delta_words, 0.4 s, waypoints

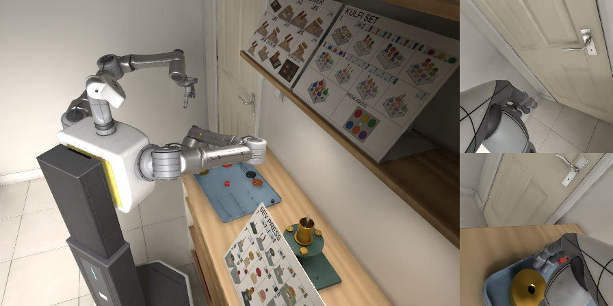R -138 1056 1309, 0 100 0, 58 0 82, 73, tips 11 6 133, 26 96 135, 7 95 135, -11 44 71. L -210 765 1518, 0 100 0, -16 0 -99, 104, tips 9 10 133, 25 -112 135, 6 -113 135, -11 -113 131. Base. Camera 1083, 0 59 81, 100 -1 0

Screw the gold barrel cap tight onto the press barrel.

R down 7 tipaway 0 open 1t500500500i500500500m500500500r500500500 L right 0 B500500500
